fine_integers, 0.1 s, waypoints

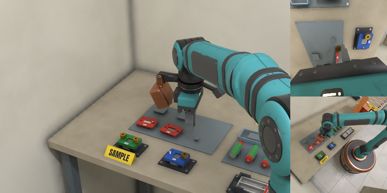R 651 -16 70, 0 0 -100, -84 55 0, 17. Camera -350 348 806, 83 -20 -51, -25 -97 -4
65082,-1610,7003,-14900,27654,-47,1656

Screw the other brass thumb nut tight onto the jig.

62707,1931,6990,-20326,23952,-35,878
